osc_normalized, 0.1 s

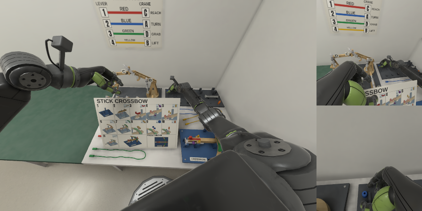R 694 -401 28, 44 43 -79, 68 -73 -1, 21, tips 15 22 124, 15 72 125, 6 43 74, -10 40 66, -21 39 60. L 451 -26 364, -23 -62 -75, -94 34 1, 19, tips 15 -23 124, 15 -71 126, 6 -43 74, -10 -40 66, -21 -39 60. Base. Head -24 49. Camera 96 -33 626, 60 -27 -75, -41 -91 0

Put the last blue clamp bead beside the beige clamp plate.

[0.009, 0.003, -0.006, 0.000, 0.000, 0.000, 0.56, 0.000, 0.000, 0.000, 0.000, 0.000, 0.000, 0.000, 0.000, 0.000, 0.000, 0.000, 0.000, 0.000, 0.000, 0.000, 0.000, 0.000, 0.000, 0.000, 0.000, 0.000, 0.60, 0.000, 0.000, 0.000, 0.000, 0.000, 0.000, 0.000, 0.000, 0.000, 0.000, 0.000, 0.000, 0.000, 0.000, 0.000, 0.000, 0.000, 0.000, 0.000, 0.000]
